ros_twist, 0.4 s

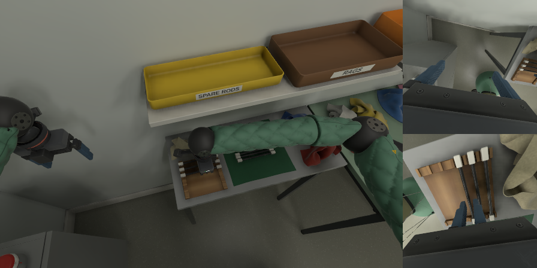R 690 161 47, 0 -1 -100, 100 3 0, 16. L 728 563 239, 0 0 -100, 0 -100 0, 110. Base. Camera 417 211 748, 52 -9 -85, -21 -98 -3

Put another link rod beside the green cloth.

right_twist: {linear: {x: -0.001, y: 0.016, z: -0.030}, angular: {x: 0.00, y: 0.00, z: 0.00}}
right_gripper: {position: 0.016}
left_twist: {linear: {x: 0.000, y: 0.000, z: 0.000}, angular: {x: 0.00, y: 0.00, z: 0.00}}
left_gripper: {position: 0.110}
cmd_vel: {linear: {x: 0.000, y: 0.000}, angular: {z: 0.000}}
